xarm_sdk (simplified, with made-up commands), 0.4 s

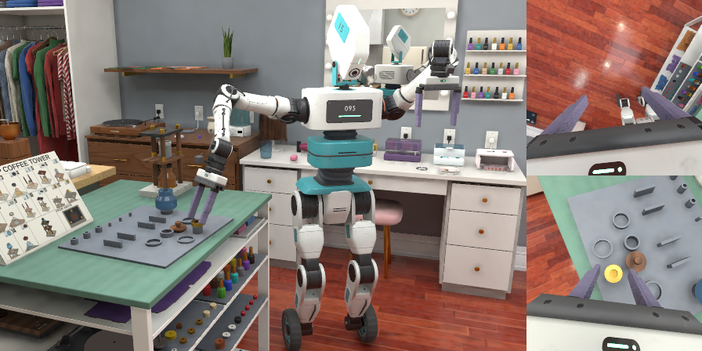R 468 -673 65, 20 -39 -90, -89 -45 0, 66. L 497 195 375, 0 0 -100, 0 -100 0, 128. Base. Camera 2146 -770 654, -95 19 -25, 20 98 0
right.set_servo_cartesian([468.3, -673.4, 64.9, -179.9, -25.9, -63.2])
right.set_gripper_position(439)
left.set_servo_cartesian([496.9, 195.3, 374.8, 179.9, 0.0, 0.0])
left.set_gripper_position(850)
base.move(0.0, 0.0, 0.0)

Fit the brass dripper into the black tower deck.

right.set_servo_cartesian([468.8, -672.5, 56.9, -179.8, -25.9, -63.1])
left.set_servo_cartesian([496.8, 195.3, 374.9, 179.9, 0.0, 0.0])
base.move(0.1, 0.0, 0.0)
